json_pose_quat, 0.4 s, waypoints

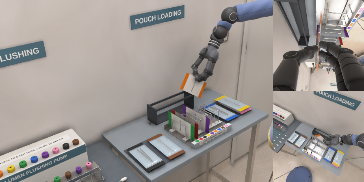R 640 -325 249, 18 56 -81, -96 30 -1, 0, tips 0 -11 176, 15 10 178, -15 10 178. Base. Camera 21 936 859, 57 -69 -44, -79 -61 -6
{"arm": {"position": [0.640, -0.325, 0.249], "rotation": [0.252, -0.565, 0.764, 0.181], "gripper": 0.000, "thumb": [0.000, -0.011, 0.176], "index": [0.015, 0.010, 0.178], "middle": [-0.015, 0.010, 0.178]}, "base": [0.000, 0.000, 0.000]}

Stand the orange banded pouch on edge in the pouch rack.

{"arm": {"position": [0.616, -0.282, 0.251], "rotation": [0.121, -0.341, 0.919, 0.158], "thumb": [0.000, -0.005, 0.174], "index": [0.015, 0.006, 0.176], "middle": [-0.015, 0.006, 0.177]}}
